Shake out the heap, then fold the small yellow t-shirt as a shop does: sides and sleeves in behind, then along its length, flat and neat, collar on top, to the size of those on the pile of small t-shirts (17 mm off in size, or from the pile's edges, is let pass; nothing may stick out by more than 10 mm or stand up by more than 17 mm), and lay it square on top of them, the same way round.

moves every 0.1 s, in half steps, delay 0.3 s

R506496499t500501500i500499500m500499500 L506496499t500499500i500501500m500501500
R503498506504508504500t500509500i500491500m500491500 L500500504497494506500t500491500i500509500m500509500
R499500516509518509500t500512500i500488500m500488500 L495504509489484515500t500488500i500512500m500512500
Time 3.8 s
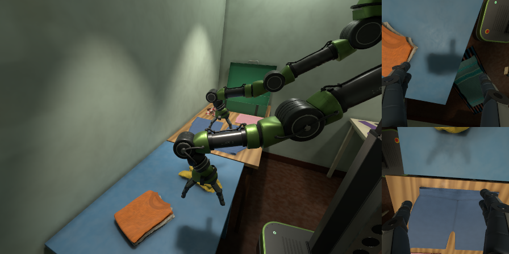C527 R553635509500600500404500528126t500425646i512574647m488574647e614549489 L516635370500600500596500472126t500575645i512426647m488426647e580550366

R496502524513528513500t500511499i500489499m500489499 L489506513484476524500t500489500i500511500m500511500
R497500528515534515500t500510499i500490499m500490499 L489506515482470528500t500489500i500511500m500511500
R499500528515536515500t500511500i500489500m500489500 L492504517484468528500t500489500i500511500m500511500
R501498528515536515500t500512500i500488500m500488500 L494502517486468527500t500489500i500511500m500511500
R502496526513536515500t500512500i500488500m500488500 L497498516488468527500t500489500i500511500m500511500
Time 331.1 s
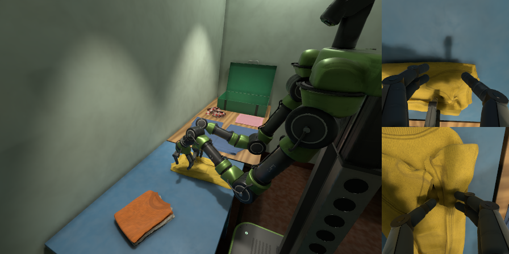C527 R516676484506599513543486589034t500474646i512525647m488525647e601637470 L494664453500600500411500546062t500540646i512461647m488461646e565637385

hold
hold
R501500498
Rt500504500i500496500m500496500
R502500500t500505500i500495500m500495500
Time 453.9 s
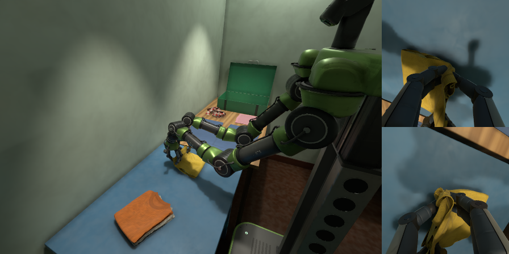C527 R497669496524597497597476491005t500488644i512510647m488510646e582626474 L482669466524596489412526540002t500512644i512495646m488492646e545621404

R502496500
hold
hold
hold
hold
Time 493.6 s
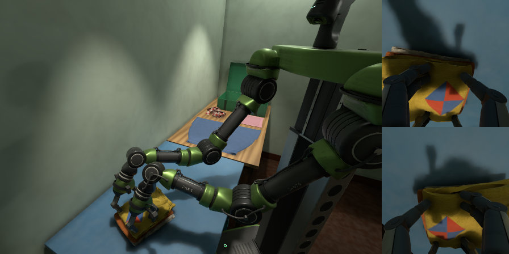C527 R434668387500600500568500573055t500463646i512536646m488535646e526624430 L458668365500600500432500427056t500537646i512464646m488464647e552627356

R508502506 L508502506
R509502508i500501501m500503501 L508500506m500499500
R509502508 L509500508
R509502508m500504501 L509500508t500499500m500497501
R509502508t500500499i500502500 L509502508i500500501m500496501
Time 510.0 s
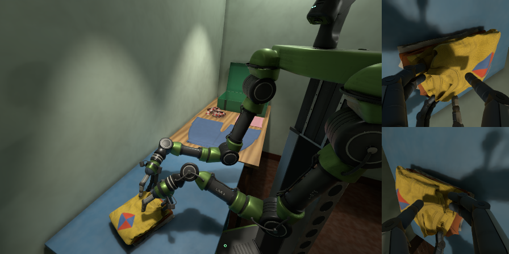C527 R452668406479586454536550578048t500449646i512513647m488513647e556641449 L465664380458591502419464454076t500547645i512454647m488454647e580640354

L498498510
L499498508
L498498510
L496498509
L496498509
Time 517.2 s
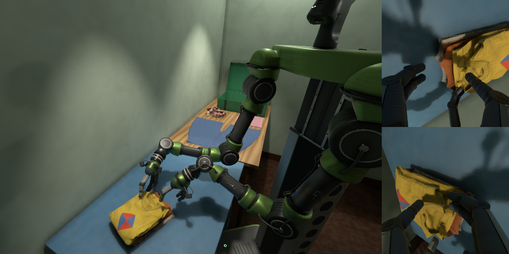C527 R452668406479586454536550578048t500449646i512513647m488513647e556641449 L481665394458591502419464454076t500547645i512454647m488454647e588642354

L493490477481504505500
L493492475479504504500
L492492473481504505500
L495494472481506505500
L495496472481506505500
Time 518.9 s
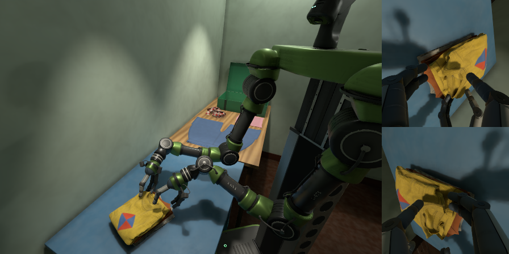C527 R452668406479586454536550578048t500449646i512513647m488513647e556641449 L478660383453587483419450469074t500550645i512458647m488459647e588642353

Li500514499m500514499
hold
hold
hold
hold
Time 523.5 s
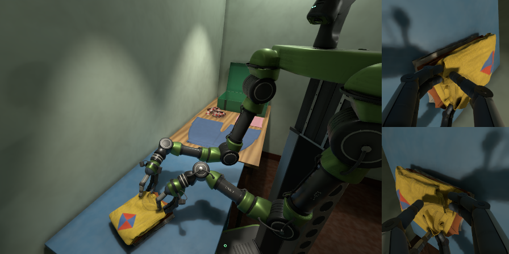C527 R452668406479586454536550578047t500449646i512513647m488513647e556641449 L475668382453586481419450469011t500515646i512487647m488487647e588642353

Rt500514500
Rt500523501
Rt500521501
Rt500519500
Rt500518499
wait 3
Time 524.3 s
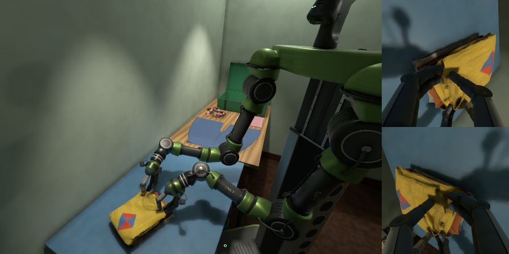C527 R452668406479586454536550578024t500472647i512513647m488513647e556641449 L475668382453586481419450469011t500515646i512487647m488487647e588642353

hold
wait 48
Rt500488500
Rt500487500
hold
hold
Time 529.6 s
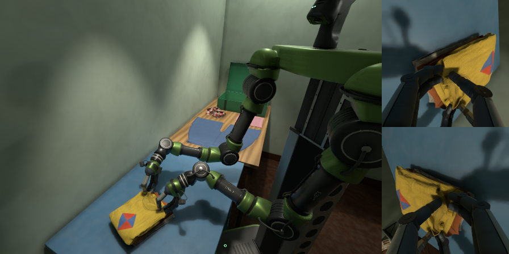C527 R452668406479586454536550578011t500485646i512513647m488513647e556641449 L475668382453586481419450469011t500515646i512487647m488487647e588642353

hold
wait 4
R502498496508500497500 L501500498503500493500
R500500496517500492500 L499500497506500487500
R499500493523500488500 L496498498508500482500
R499500493525500489500 L497498497508500482500
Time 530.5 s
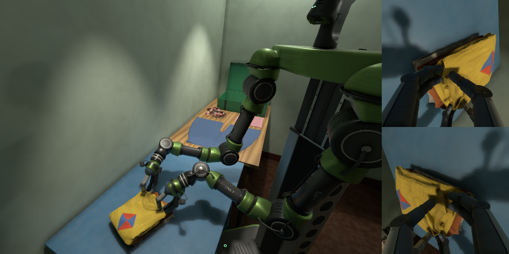C527 R452668406479586454536550578024t500473646i512513647m488513647e556641449 L475668382453586481419450469011t500515646i512487647m488487647e588642353

R501500494525500489500 L499500497508500482500
R501500494525500489500 L499500497508500482500
R501500494525502489500 L499498497508500482500
R501500494525502489500 L499500497508500482500
R500500496 L498498499
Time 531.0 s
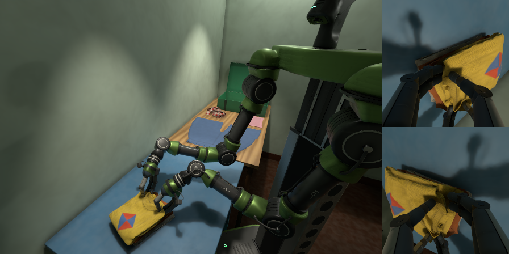C527 R452668405486594468539535585023t500473646i512512647m488513647e551639447 L474668382464592486414461467011t500515646i512487647m488487647e584641354

R502500496508500497500
L503500499501500498500
hold
hold
hold
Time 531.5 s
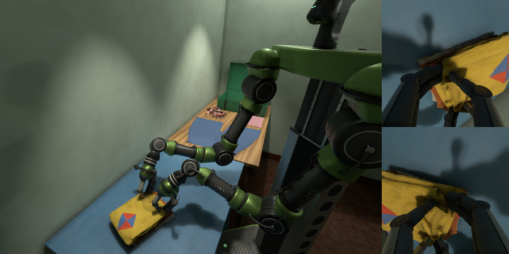C527 R451669405492598482542520588023t500473646i512512646m488513647e546637445 L474668382474596490410472465011t500515646i512487647m488487647e579639356

hold
Rt500515500
Rt500520496
Rt500521495
Rt500521493
Rt500515495
hold
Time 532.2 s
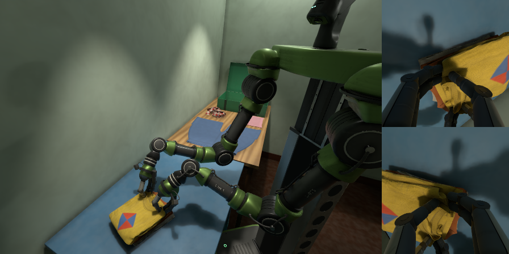C527 R451669405492598482542520589012t500484645i512512646m488513647e546637445 L474668382474596490410473465011t500515646i512487647m488487647e579639355

hold
hold
R502500501m500499500
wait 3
Lt500487496
Lt500480492
hold
hold
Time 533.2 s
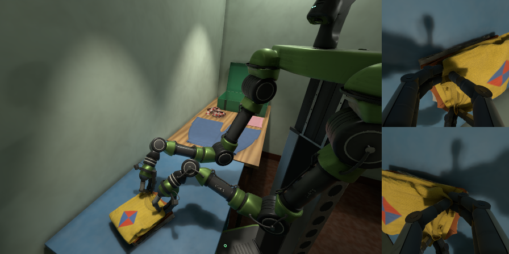C527 R451669405492598482542520589000t500501640i512514647m488514647e546637445 L474668382474596490410473465010t500514646i512487647m488487647e579639355

L500498500
hold
hold
hold
hold
hold
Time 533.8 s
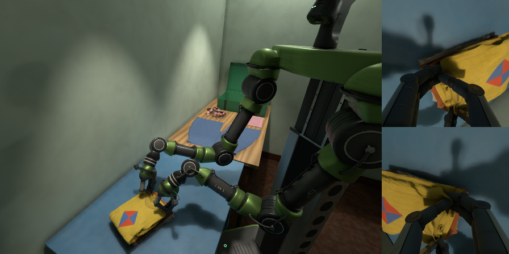C527 R451669405492598482542520589000t500501640i512514647m488514647e546637445 L474668382475596490410473465000t500496638i512486647m488487647e579639356

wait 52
Lt500503502
Lt500520507
Lt500519506
Lt500519505
Lt500513502
Lt500508501
hold
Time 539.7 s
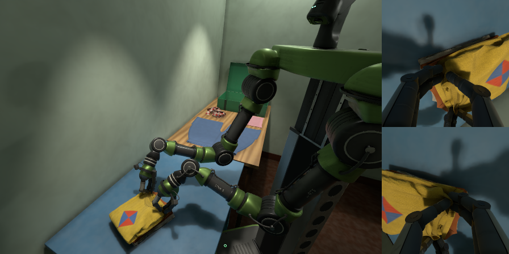C527 R451669405492598482542520589000t500501640i512514647m488514647e546637445 L474668382475596490410473465008t500512644i512487647m488487647e579639356

hold
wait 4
L503500499502500495500
L501500498505500489500
L498500499506500485500
L498500499506500485500
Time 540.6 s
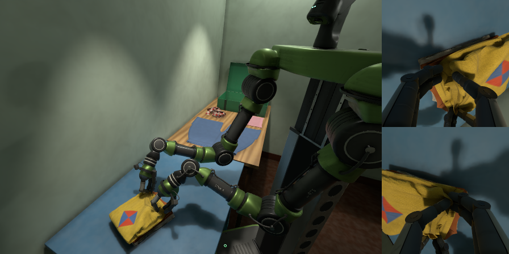C527 R451669405492598482542520589000t500501640i512514647m488514647e546637445 L474668382475596490410473465018t500522646i512487647m488487647e579639356

L499502497506500485500
L501500498506500485500
L501500498
hold
hold
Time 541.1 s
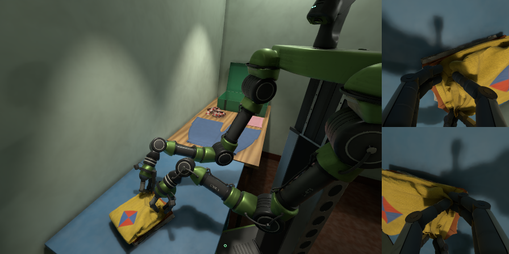C527 R451669405492598482542520589000t500501640i512514647m488514647e546637445 L473669382485599495408484464018t500522646i512487647m488487647e575638356

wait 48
L502492501
L504484502
L505476502
L506474501
L506474501
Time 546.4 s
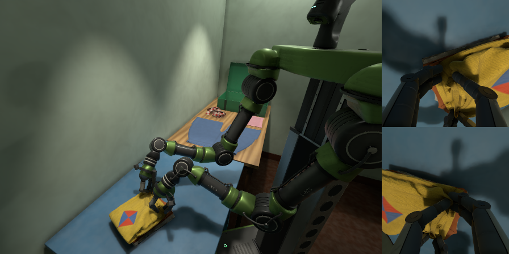C527 R451669405492598482542520589000t500501640i512514647m488514647e546637445 L474669382488599496407488464018t500522646i512487647m488487647e573637357

L504476500
L504484502
hold
hold
R503498499
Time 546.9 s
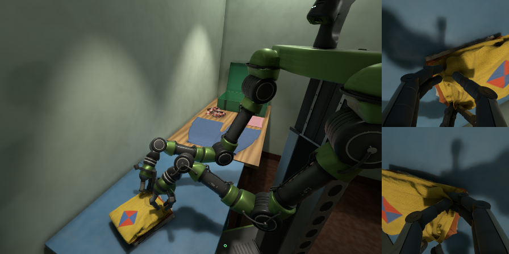C527 R451669405492598482542520589000t500501640i512514647m488514647e546637445 L474663382488599496407488464018t500522646i512487647m488487647e572637357

hold
Lt500509500i500505500m500505500
hold
hold
hold
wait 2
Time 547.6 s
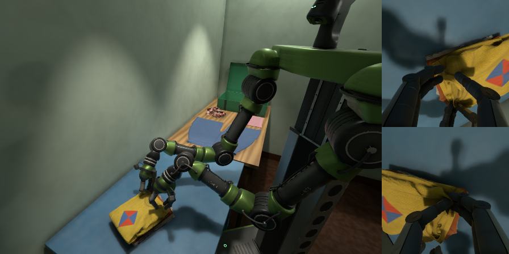C527 R451668405492598482542520589000t500501640i512514647m488514647e546637445 L474663382488599496407488464020t500526646i512489647m488489647e572637357

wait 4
L503504499
L503508499
L503512499499500502500
L503514499
L504514500499498502500
L504514500499498502500
L504512502
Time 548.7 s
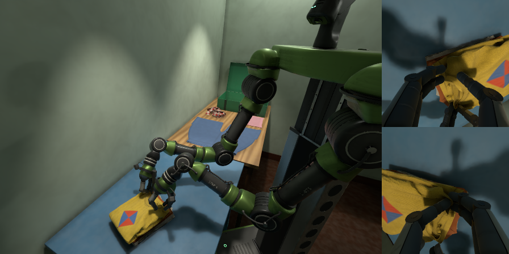C527 R452668405492598482542520589000t500501640i512514647m488514647e546637445 L474664382488599496407487464022t500531646i512492647m488492647e573637357

L502514501
L503514499499500502500
L504512500
L504508500
hold
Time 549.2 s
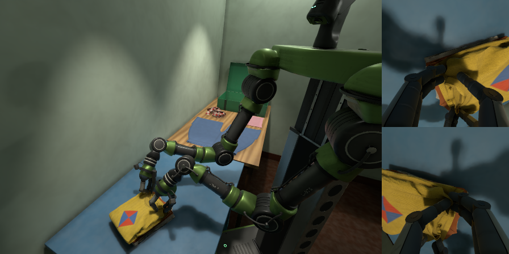C527 R452668405492598482542520589000t500501640i512514647m488514647e546637445 L475667382487599495408486464022t500531646i512492647m488492647e574638357

L503502499500498500500
hold
hold
hold
Lt500494500
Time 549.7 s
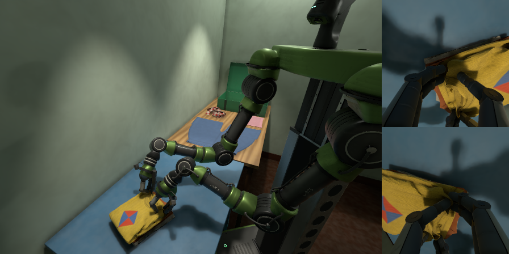C527 R452668405492598482542520589000t500501640i512514647m488514647e546637445 L475669382486599495408485463023t500531646i512492647m488492647e575638356

Lt500485501
Lt500482499
Lt500481497
Lt500479495
Lt500484495
hold
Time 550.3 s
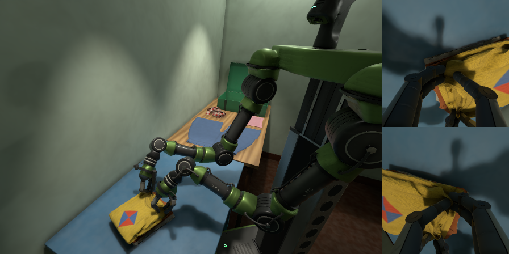C527 R452668404492598482542520589000t500501640i512514647m488514647e546637445 L475669382486599495408485463012t500520646i512492647m488492647e575638357

hold
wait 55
R502496501 L501494498
R502492501 L501490498
R500488500 L502488501
R503486499 L502488501
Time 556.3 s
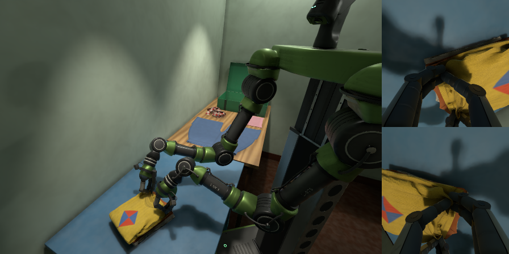C527 R452668405492598482542520589000t500501640i512514647m488514647e546637445 L475669382486599495408485463000t500500641i512492647m488492647e575638357

R504486502 L505488502
R507486503 L505486502
R507488505 L508486506
R507488505 L507488505
R505492504 L505492502
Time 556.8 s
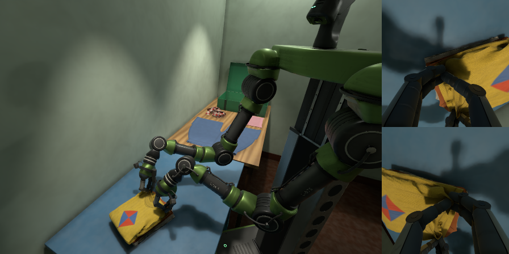C527 R452667405492598482542520589000t500502640i512514647m488514647e546637445 L475667382486599495408485463000t500500641i512491647m488491647e574638357

R504494502
hold
hold
L503492499t500517504i500492499m500492499
L503486499t500522504i500485499m500485499
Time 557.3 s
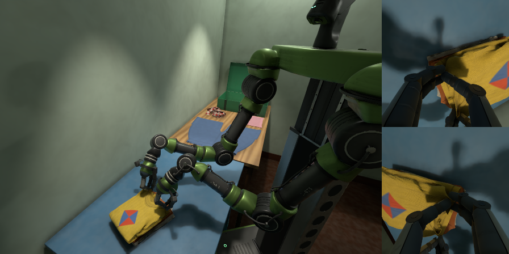C527 R452665406492598482542520589000t500502640i512514647m488514647e546637445 L476665383486599495408485463000t500500641i512491647m488491647e574638357

L501484498t500522504i500486500m500486500
L499486497t500512501
L495490496502500496500
L493492495503498493500
L491492492504496491500
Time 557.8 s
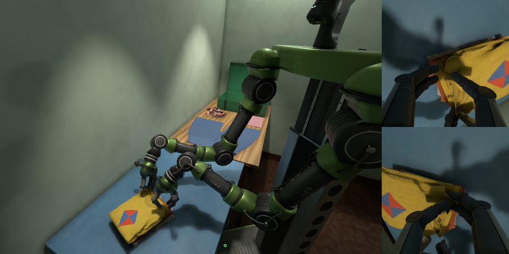C527 R452665406492598482542520589000t500502640i512514647m488514647e546637445 L476663383486599495408485463026t500522645i512479646m488479646e574638357

L487494490504496491500
L483496488505496489500
L480496485505496489500
L477496483505496489500
L475496482504496491500
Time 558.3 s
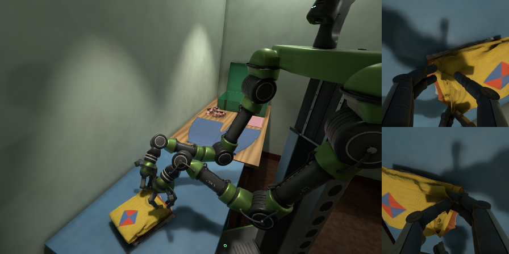C527 R452665406492598482542520589000t500502640i512514647m488514647e546637445 L474662382492600497408491461031t500525645i512477647m488477647e570636358

L481498487
L492498494502498496500
hold
hold
hold
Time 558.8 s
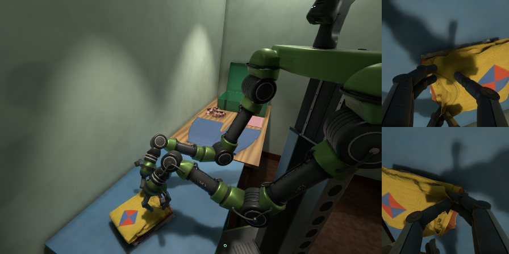C527 R452665406492598482542520589000t500502640i512514647m488514647e546637445 L469662379499600500409499458031t500525645i512477647m488477647e563633358

hold
L503504499
L504510500
L505516498
L505518498
L505518498
L504518500
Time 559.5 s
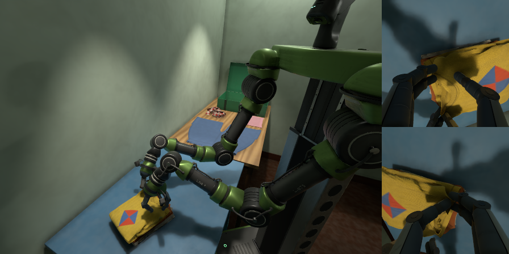C527 R452665406492598482542520589000t500502640i512514647m488514647e547637445 L469662379500600500409500458031t500525645i512477647m488477647e562633358

L504514500
L503510499
L503508499
L503508499
L503508499
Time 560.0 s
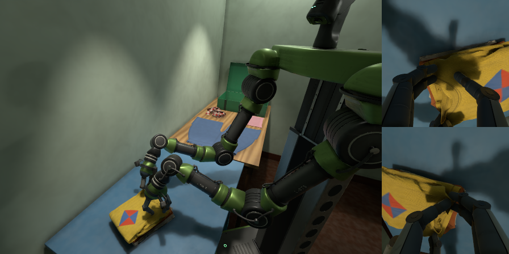C527 R452665406492598482542520589000t500502640i512514647m488514647e546637445 L469666379500600500409500458031t500525645i512477647m488477647e564633358

L503506499
hold
hold
hold
Lt500500501
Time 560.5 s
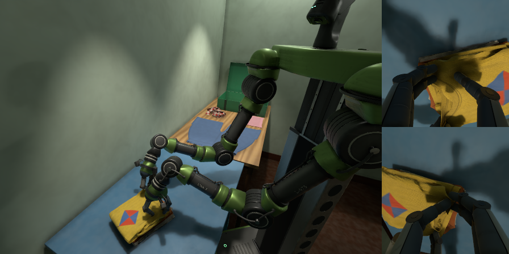C527 R452665406492598482542520589000t500502640i512514647m488514647e546637445 L469668379500600500409500458031t500525645i512477647m488477647e564634357

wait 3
L504504500t500495500i500504500m500504500
Lt500494500i500505500m500505500
L506504501t500494500i500505500m500505500
L505502502t500494500i500505500m500505500
L507502503t500499500i500505500m500505500
L507504503t500500499i500505500m500505500
L507504503i500506500m500506500
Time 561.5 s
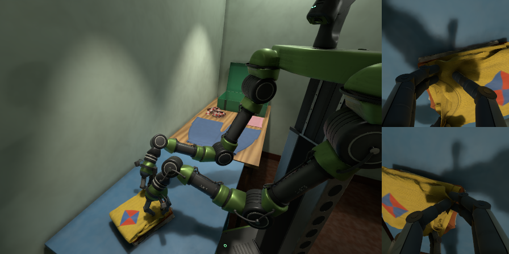C527 R452665406492598482542520589000t500502640i512514647m488514647e546637445 L470668379499600500409499458023t500521646i512481647m488481647e565634357

Li500506500m500506500
L508502501t500499500i500506500m500506500
Lt500499500i500506500m500507500
L508500501i500506500m500507499
Li500506500m500507499
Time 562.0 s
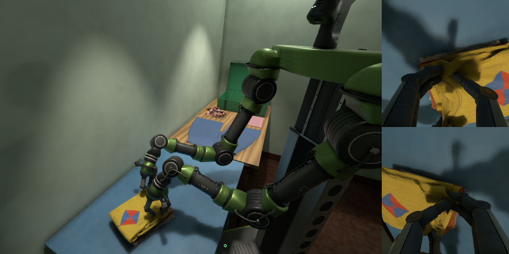C527 R452665406492598482542520589000t500502640i512514647m488514647e546637445 L470668379499600500409499458018t500523646i512488647m488487647e565634357

L505500502i500507499m500507499
Li500506499m500507499
Lt500494498i500505498m500505498
Lt500482494i500512494m500512494
Lt500473488i500518489m500519489
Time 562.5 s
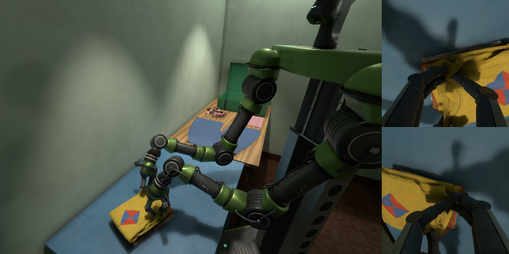C527 R452665406492598482542520589000t500502640i512514647m488514647e546637445 L471668379500600500409500458011t500523646i512496647m488495647e566634357

Lt500475488i500518489m500520489
Li500518489
Li500518490
hold
hold
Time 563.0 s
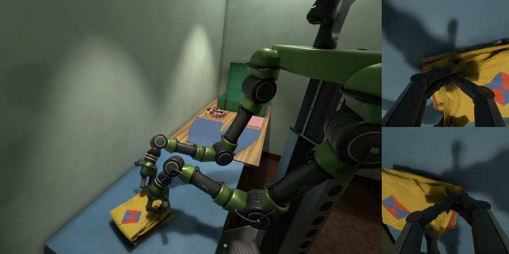C527 R452665406492598482542520589000t500502640i512514647m488514647e546637445 L471668380500600500409500458000t500514643i512502644m488503644e566634358

L503496499
L503492499
L503490499
L503488499
L504488502
L507486505t500479489
L508486508
L509488508
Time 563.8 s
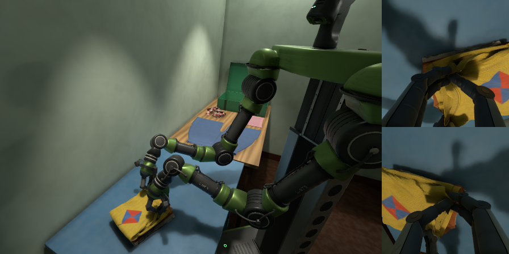C527 R452665406492598482542520589000t500502640i512514647m488514647e546637445 L471667379500600500409500458000t500514643i512503645m488504644e565634358

L507492505
hold
L503498499
hold
hold
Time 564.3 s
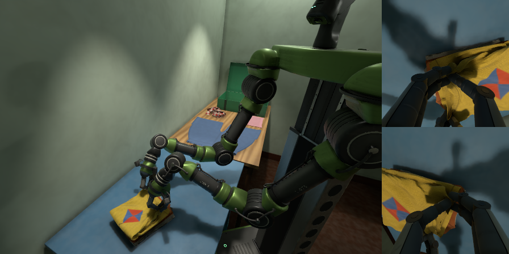C527 R452665406492598482542520589000t500502640i512514647m488514647e546637445 L472664381500600500409500458000t500514643i512503645m488504644e566634358

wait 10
R505498502 L504498500
R508498506 L507498503
R509498508 L509498504
R509498508 L509498504
R509498508 L510498502
R509498508 L510498502
R509496508 L509500504
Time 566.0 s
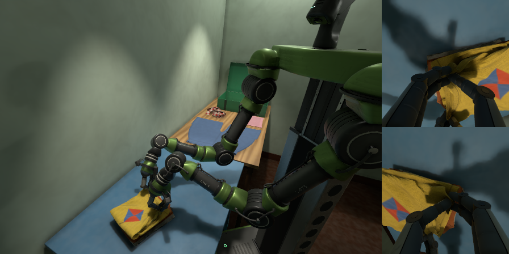C527 R453665407492598482542520589000t500502640i512514647m488514647e547638445 L473664381500600500409500458000t500514643i512503645m488504644e566634358

R510496507 L509500504
R510496507 L509500504
R509498508 L509498504
hold
hold
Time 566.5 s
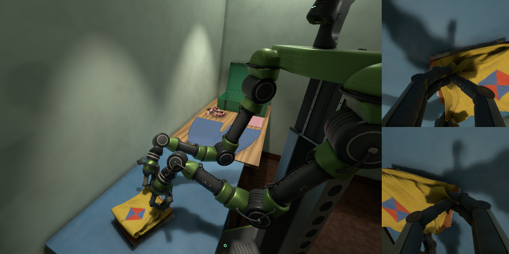C527 R455664409492598482542520589000t500502640i512514647m488514647e549638446 L475664382500600500409500458000t500514643i512503645m488504644e567635358

L503498499
R503498499
hold
hold
hold
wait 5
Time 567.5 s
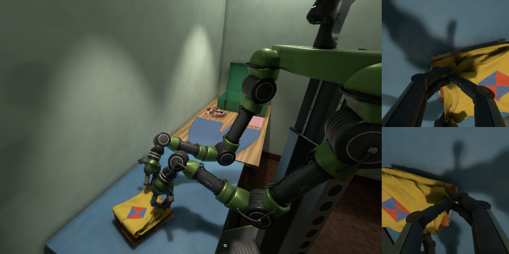C527 R456664410492598482542520589000t500502640i512514647m488514647e550639446 L476664383500600500409500458000t500514643i512503645m488504644e568635358

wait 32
R504498502495502502500 L505500502500496500500
R503498503489504506500 L507500503500492500500
R504498506485506509500 L510500507500488500500
R504500506485506509500 L508500506500488500500
R504500506485506509500 L508500506500486500500
R505500504483504508500 L507502503500488500500
R503500503483504508500 L508502501500488500500
R503500503483506508500 L506504501500488500500
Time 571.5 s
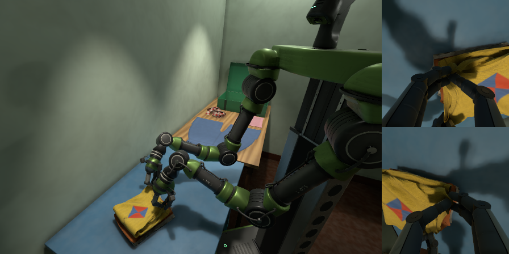C527 R456664410487596475544528586000t500502640i512514647m488514647e553640448 L477664384500600500412500453000t500514643i512503645m488504644e568635359

R503502503484506511500 L506504501
R503502503484504511500 L505504502
R503504503484504511500 L504506500
R503504503483504510500 L504508500
R504506502483504510500 L503510499
